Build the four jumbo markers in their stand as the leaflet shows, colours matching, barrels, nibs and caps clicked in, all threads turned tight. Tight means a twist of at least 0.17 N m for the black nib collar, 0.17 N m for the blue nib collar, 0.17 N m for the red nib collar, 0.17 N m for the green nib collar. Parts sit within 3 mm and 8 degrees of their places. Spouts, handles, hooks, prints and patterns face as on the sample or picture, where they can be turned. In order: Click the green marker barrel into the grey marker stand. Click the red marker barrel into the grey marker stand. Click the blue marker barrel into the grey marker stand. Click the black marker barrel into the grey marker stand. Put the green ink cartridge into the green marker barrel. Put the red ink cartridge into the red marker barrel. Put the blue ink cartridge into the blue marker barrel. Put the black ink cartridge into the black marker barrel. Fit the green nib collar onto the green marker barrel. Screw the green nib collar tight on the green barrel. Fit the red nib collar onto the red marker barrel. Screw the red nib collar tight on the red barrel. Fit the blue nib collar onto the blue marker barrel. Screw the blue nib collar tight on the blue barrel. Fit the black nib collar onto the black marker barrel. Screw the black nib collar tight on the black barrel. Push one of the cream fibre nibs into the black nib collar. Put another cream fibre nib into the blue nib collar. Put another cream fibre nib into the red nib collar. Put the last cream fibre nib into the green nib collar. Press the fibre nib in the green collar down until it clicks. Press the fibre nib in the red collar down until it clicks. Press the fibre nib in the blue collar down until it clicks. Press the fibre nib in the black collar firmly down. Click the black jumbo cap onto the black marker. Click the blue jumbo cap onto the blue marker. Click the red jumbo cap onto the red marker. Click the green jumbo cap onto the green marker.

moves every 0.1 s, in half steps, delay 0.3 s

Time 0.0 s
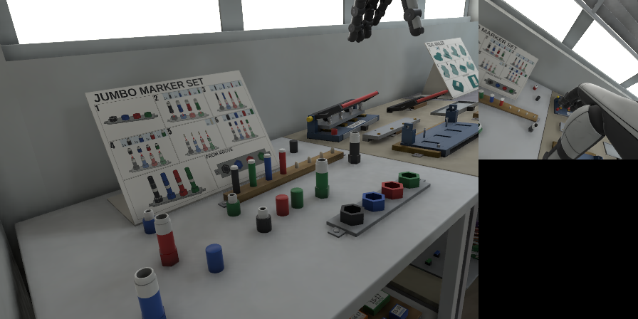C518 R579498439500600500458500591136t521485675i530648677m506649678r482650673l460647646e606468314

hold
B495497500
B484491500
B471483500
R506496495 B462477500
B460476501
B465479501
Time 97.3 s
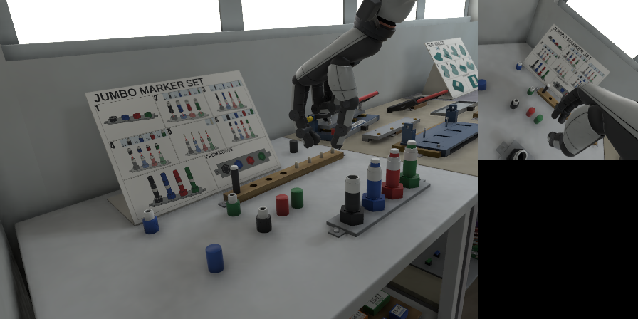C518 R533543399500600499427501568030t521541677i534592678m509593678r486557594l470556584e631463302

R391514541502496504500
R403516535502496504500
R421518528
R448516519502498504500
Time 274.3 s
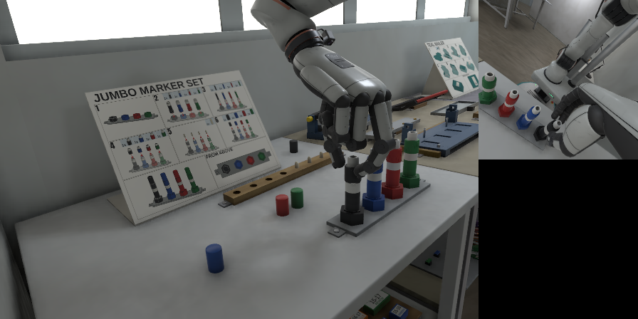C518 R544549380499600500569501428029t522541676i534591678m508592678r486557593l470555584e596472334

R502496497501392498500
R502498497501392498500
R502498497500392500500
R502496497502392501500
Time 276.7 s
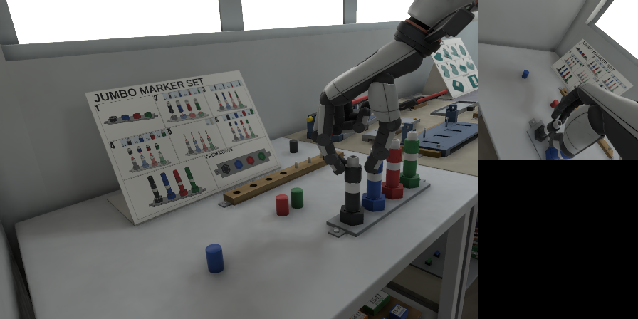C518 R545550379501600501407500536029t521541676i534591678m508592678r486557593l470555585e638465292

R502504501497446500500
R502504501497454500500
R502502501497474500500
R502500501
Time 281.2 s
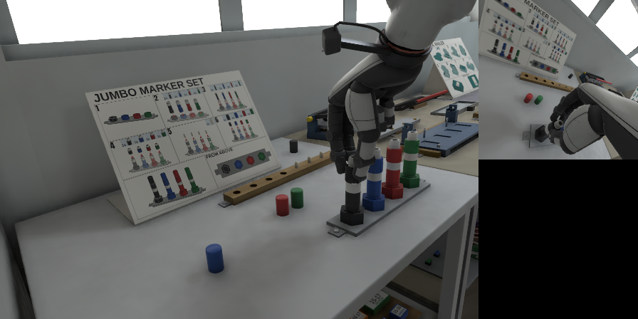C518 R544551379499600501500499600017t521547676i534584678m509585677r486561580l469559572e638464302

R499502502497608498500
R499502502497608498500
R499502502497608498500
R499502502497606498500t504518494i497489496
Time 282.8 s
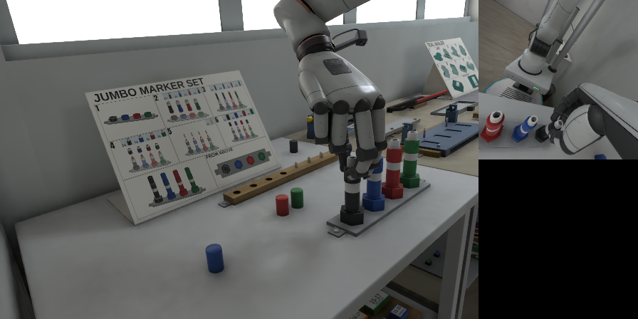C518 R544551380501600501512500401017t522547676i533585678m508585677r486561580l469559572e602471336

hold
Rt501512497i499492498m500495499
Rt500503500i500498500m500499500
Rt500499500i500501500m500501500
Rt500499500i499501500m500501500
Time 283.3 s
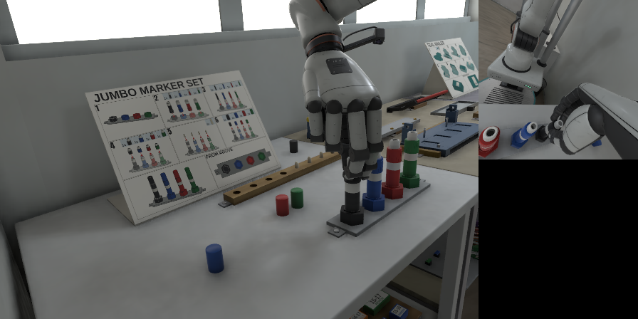C518 R544551380501600500503500400017t522546676i534585678m509585678r486561580l469559572e603470335

Rt500498499i499502499m500502499
Rt500498500i500502500m500503500
Rt500497500i500503500m500503500
Rt500499500i500503500
R503498500500496500500m500501500r500499501l500499501
R503496500500482500500i500502500m500501500r500497504l500499504
R501494498500462500500t500499500m500501500r500499504l500498504
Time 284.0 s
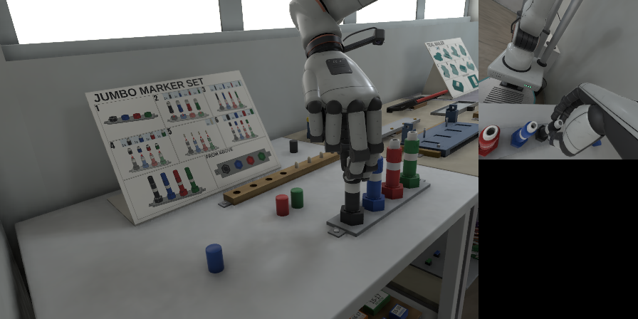C518 R544552380500600500504500400026t522542676i533589678m509590678r486561580l469559572e603470335

R500492497500438500500r500498509l501498508
R500492497500420500500t500499501l501499505
R500496497500410500500r500500505l501500504
R500498497500406497500m500501500r500500503l501500502
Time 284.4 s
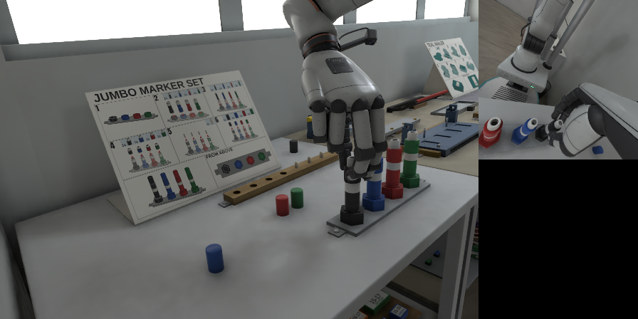C518 R544551380500600500524501403027t522542676i533592678m509591678r486559584l469557577e600472336

R500500497500402497500r500500503l500500502
R501500496501398498500l500500502
R504498495501394498500r500499501
R502496497501392498500r500499501l501499501
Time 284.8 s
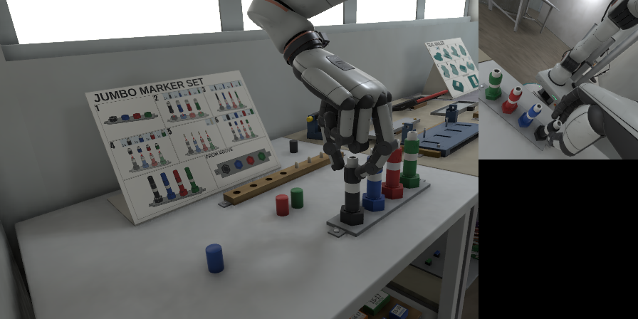C518 R544550380499600500581501441029t521541677i533592678m509591678r486558592l470556582e595472331

R502496497501394498500
R502496497503394500500
R502498497503394500500
R504498495502392501500
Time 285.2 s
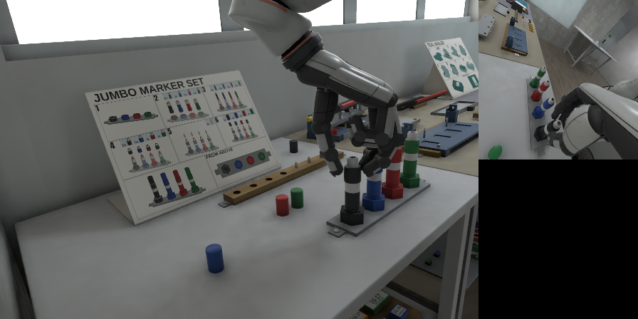C518 R544550380500600499598501518029t521541677i533592678m509592678r486557594l470555584e604466320

R504498495500394503500
R504496498500396503500
R504496498503404502500
R504498498502412504500
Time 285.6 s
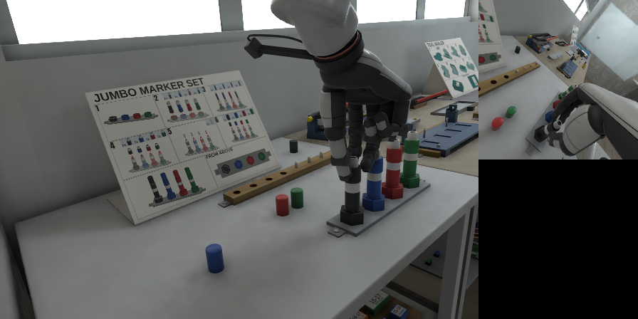C518 R544550379501600499563500578029t521541677i533592678m509592678r486557594l470555584e619463311

R504498498500420503500
R504498501500432503500
R504496501502446504500
R503496500501454506500
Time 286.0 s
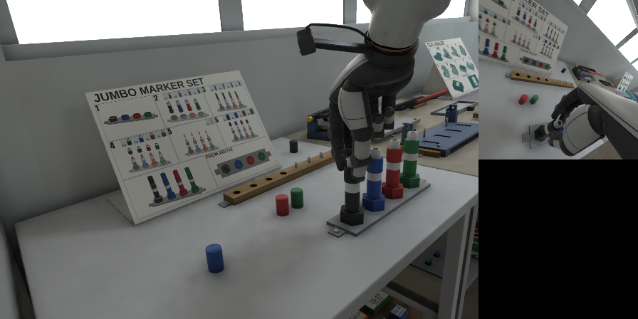C518 R544550379502600499486501599029t521541677i533592678m509592678r486557594l470555584e643465298

R503498500499458504500
R503498502500458503500
R503498502500456503500
R502498501499458502500
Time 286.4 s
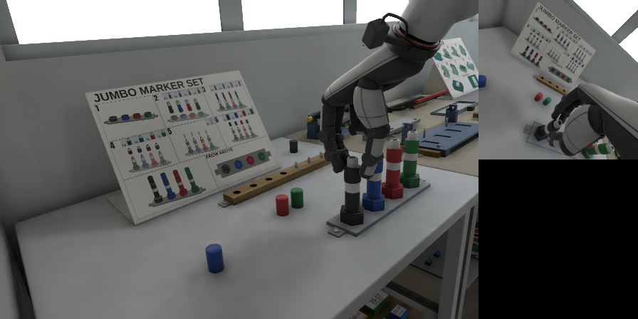C518 R544550379501600500450500587029t521541677i533592678m509592678r486557594l470555584e647466293

R502498501499460502500
R502500501499458502500
R502500501499458502500
R502500501498456503500
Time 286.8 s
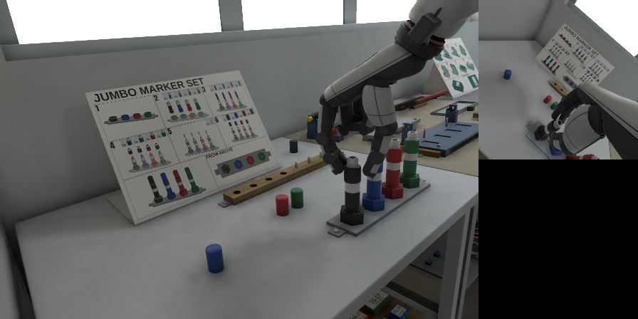C518 R545550379501600501422501563029t521541677i533592678m509592678r486557594l470555584e643466289

R502500501498452503500
R500500503499450502500
R500502503499448502500
R500504503497446500500
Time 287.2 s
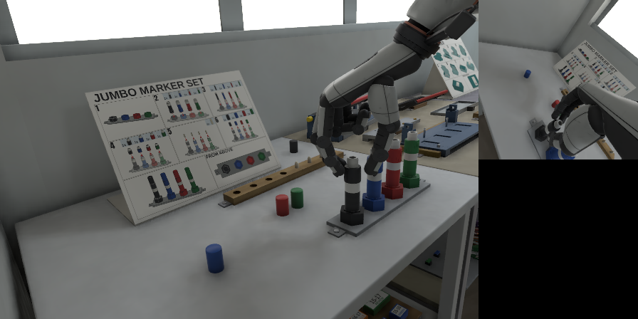C518 R545550379501600501406500534029t521541677i533592678m509592678r486557594l470555584e637465292

R502504501497444500500
R502504501497458500500
R502502501497482500500
hold
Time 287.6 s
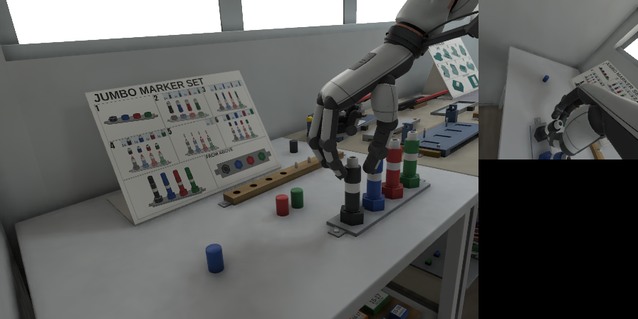C518 R545551379500600501400500498029t521541677i533592678m509592678r486557594l470555584e631463299

hold
Rt500502500i500499500
Rt500506500i500494500m500496501
hold
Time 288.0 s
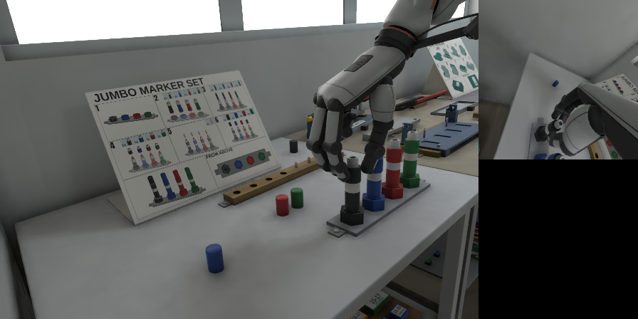C518 R545551379500600501402500479029t521541677i533592678m509592678r486557594l470555584e628463305

Rt500506500i500494500m500495500
Rt500500499i500499499
Rt500509497i499495498m500496498r500501498l500500499
Rt501516495i499492497m500493497r500500496l501501496
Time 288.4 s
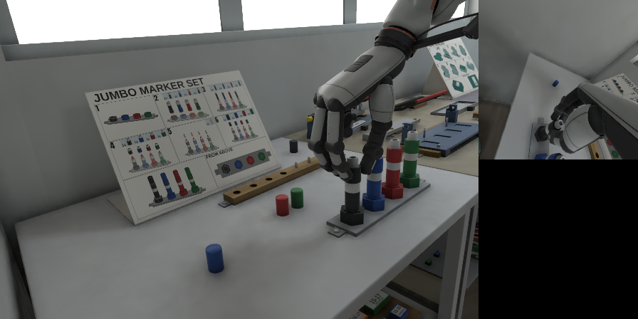C518 R545551379500600500402500480021t521545677i534587678m509588679r486557594l470555584e628463305

Rr500500496
Rr500500496l501501496
R501498498500510500500t501514496r500500496l501501496
R501498498500524500500r500500496
R501498498500540500500t502515496m500493497r500501496l500501497
R501498498502550501500t502517495i498492498m500492497r499501496l500501497
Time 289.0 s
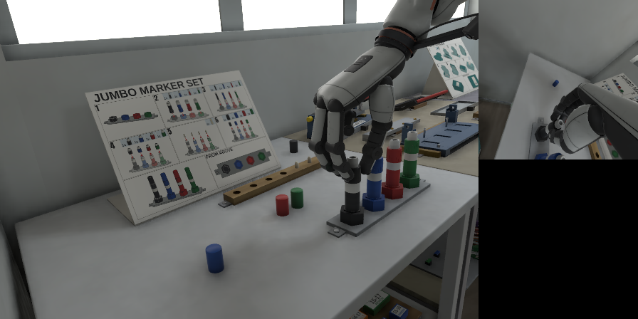C518 R545552379500600500402500481018t522547676i534586678m509587678r486557588l470556579e628463305

R501498498503554500500t503519494i498491497m499491496r499501496l500501497
R503500500501556498500t503520494r499501497l500501497
R503500500503552500500r500502498
R501500498503546500500r500502498l500501499
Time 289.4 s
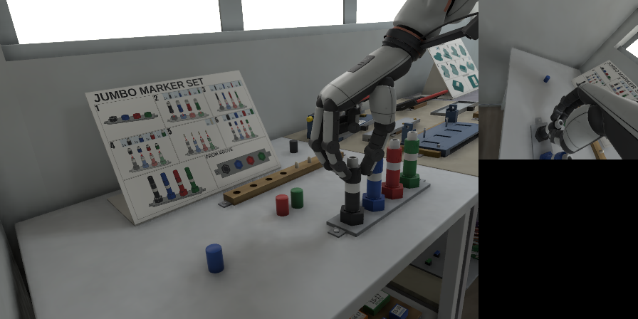C518 R545552379500600500401500512017t521548676i534585678m509587678r486558583l470558575e634464296

R501500498502542501500
R501500498502542501500r499502498
R501500498501540498500
R501500498501540498500
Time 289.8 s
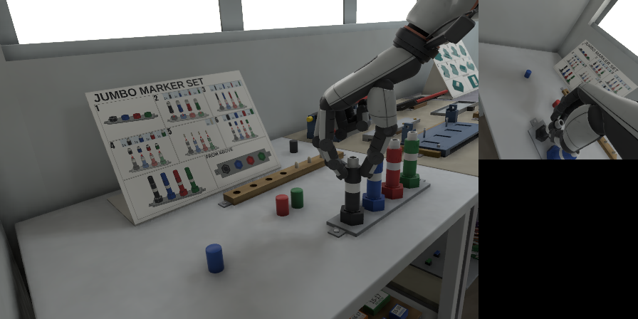C518 R545552379501600500411500545017t521548676i534585678m508587678r486559581l469559573e640466291

R500500500501542498500
R500500500501542498500
R500500500501542498500
R500500500501542498500
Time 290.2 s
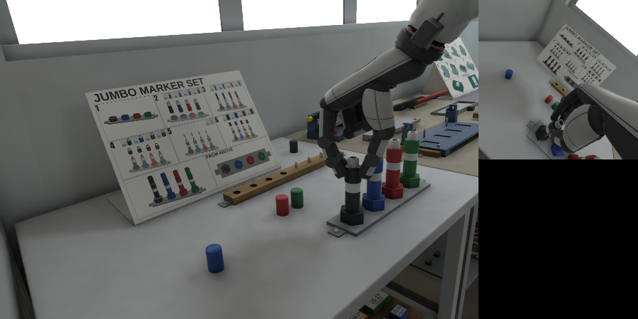C518 R545552379500600500432500573017t521548676i534586678m508587678r485561579l469560572e646467290

R500502500498550499500
R500502500498560499500
R500500500501566498500
R500500500500576497500
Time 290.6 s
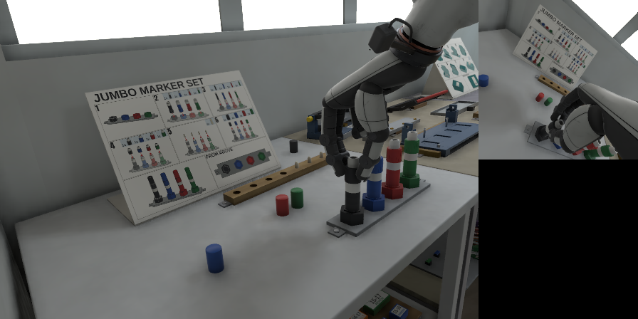C518 R544552379500600500460500592017t521548676i534585678m508587678r485561579l469560572e646466295

R500500500500590497500
R500500500500600497500
R499500502497606498500
R499502502497608498500
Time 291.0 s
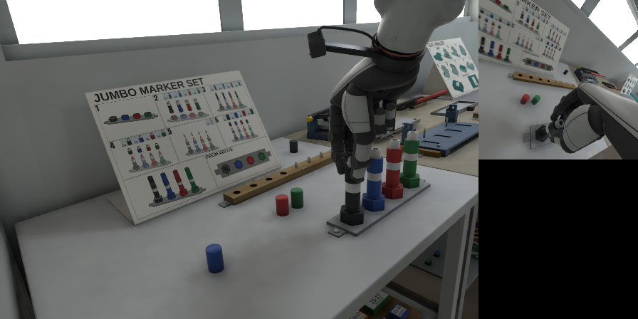C518 R544551379499600500513500599017t521548676i534585678m508587678r485561579l469560572e634463304

R500502500497608498500
R500500500497608498500
R502502501497608498500
R502502501496608499500
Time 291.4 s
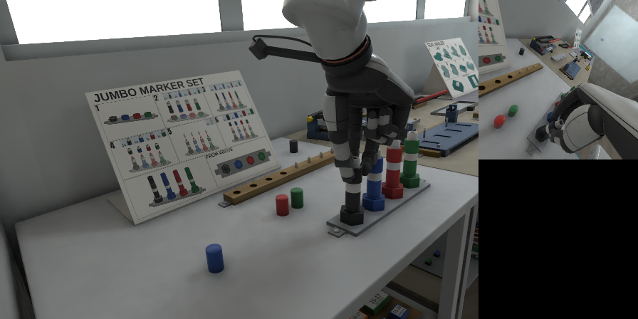C518 R544552379499600501574500567017t521548676i534585678m508587678r485561579l469560572e616464312

R502502501496608502500
R502502501496608502500
R503502500496608502500
R503500500496604502500
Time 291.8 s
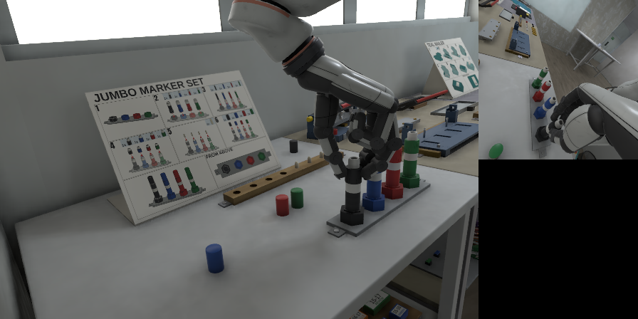C518 R544552380500600502598500481017t521548676i534585678m508587678r485561579l469560572e596470328

R503500500496596502500
R503500500498590503500
R503500500499578504500
R501500498499562504500
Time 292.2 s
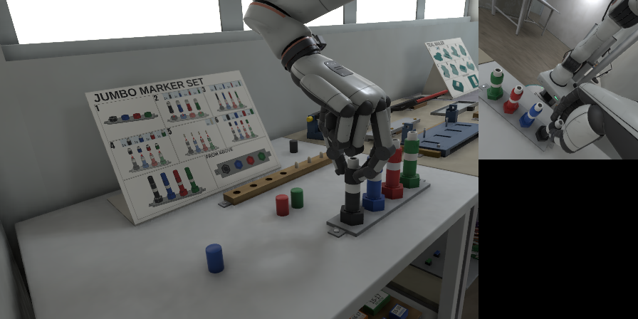C518 R544552380501600502563501422017t521548676i534585678m508587678r485561579l469560572e596473335

R501500498498534506500
hold
R500500500499502504500
hold
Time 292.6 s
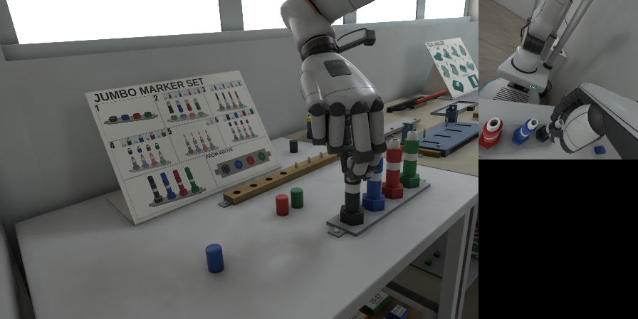C518 R544552380502600501505501400017t521548676i534585678m508587678r485561579l469560572e603470335

hold
Rt502514496i498492498m500493498
Rt501505499i499497499m500498499
Rt500499500i500501500m500501500
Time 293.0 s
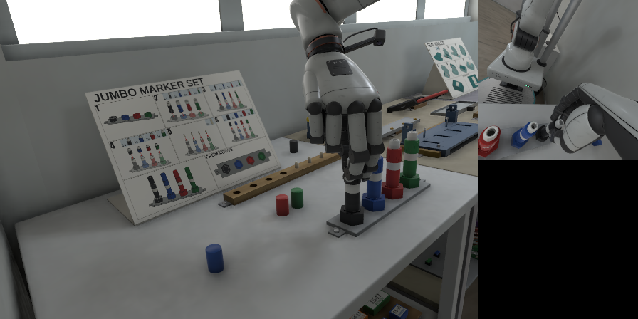C518 R544552380501600501503500400018t521547677i534586678m508588678r485561579l469560572e603470335

Rt500499500i500501500
Rt500498500i500502500m500501500
Rt500498500i500502500m500502500
Rt500497500i500503500m500504500
Ri500503500
Rm500500499
Rt500498500m500499500r500499502l500500503
R503498500500496500500r501497509l500497507
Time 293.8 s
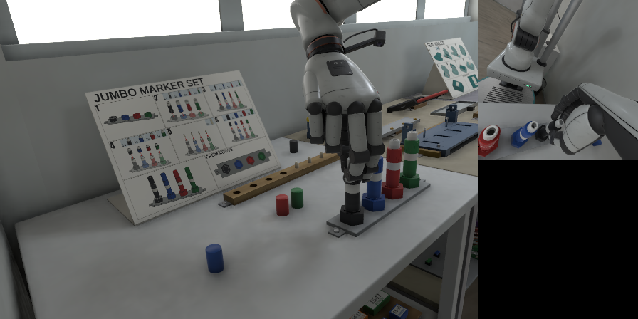C518 R544552380500600500503500400026t521544677i534590678m508592678r485561579l469560572e603470335

R501496498500482500500m501500500r501498506l500498504
R501494498500466500500r501496506l501498506
R501492498500444500500r500498505l501499505
R501494498500424500500r500498504l501499505
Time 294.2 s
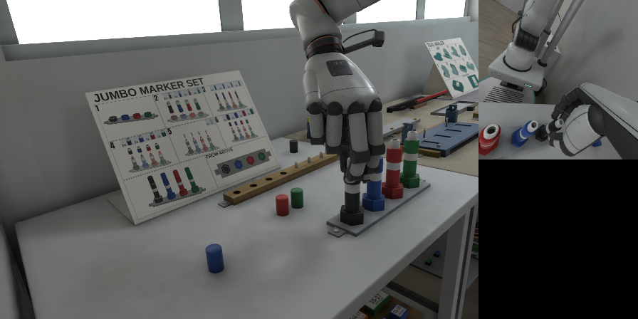C518 R544552380500600500509500400028t521542677i534591678m508591678r486558586l468557578e602471336

R500496497501414498500r499500503
R500496497501408498500r500501502l501500502
R500498497501402498500r500501502
R500500497501396498500r500501502
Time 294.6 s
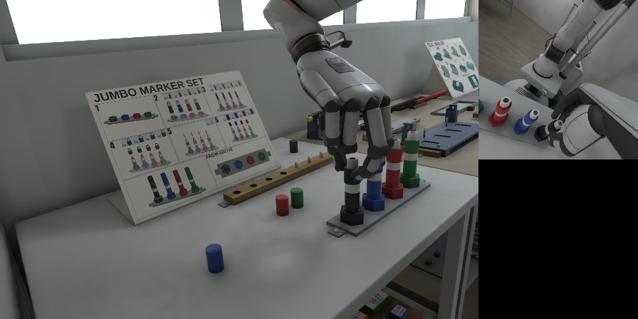C518 R544551380499600500558501419028t521542677i534591678m509592678r486556591l469556583e597472335

R501498496502392497500
R502496497502390497500
R504496498501390498500
R504496498501388498500
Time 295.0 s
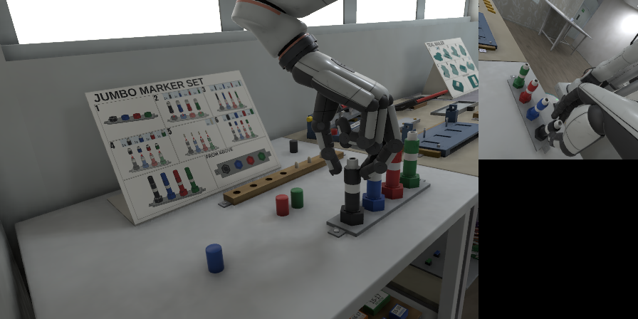C518 R544551380499600500599501483028t521542677i534591678m509592678r486557594l470556585e597470326

R502496497502388501500
R502498497502388501500
R504498498502390501500
R504496498502394501500
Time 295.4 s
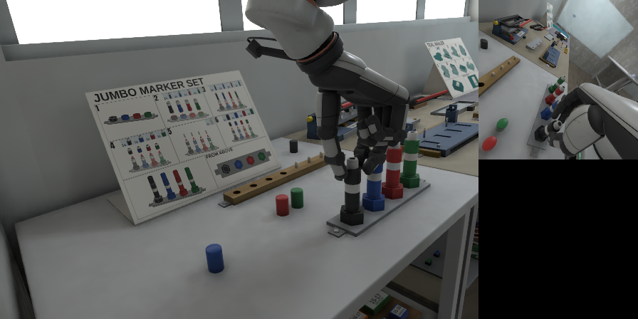C518 R544551379500600499578500563028t521542677i534591678m509592678r486557594l470556585e613464314

R504496498502400504500
R504496498502412504500
R504496498502428504500
R503498500500434503500
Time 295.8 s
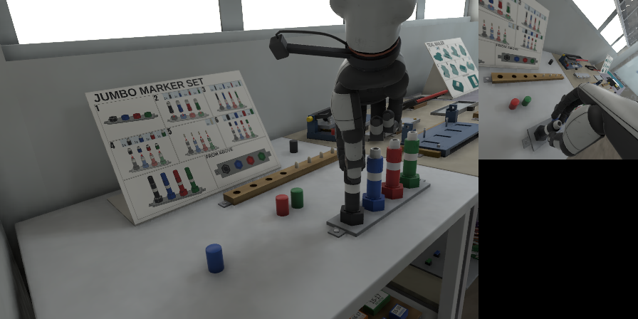C518 R544551379501600499508501600028t521542677i534591678m509591677r486557594l470556585e636464303

R504498501500440503500
R504496501500450503500
R502496501500456503500
R502498501499458504500
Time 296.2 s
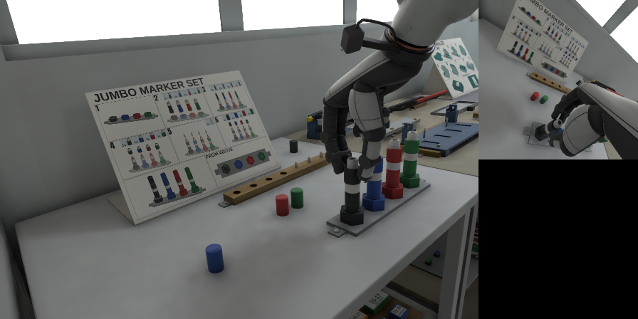C518 R544551379502600500457501590028t521542677i534591678m509591677r486557594l470556585e646466294

R503500502499458504500
R503498502500460503500
R502498501500458503500
R502498501499458502500
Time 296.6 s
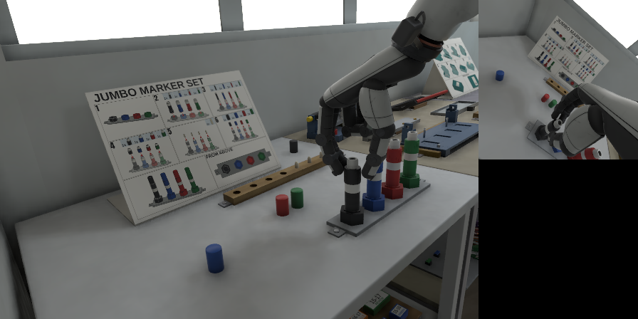C518 R545551379501600500430501571028t521542677i534591678m509591677r486557594l470556585e645467290

R503498502499458502500
R500500503499458502500
R500500503499458502500
R502500501499452502500
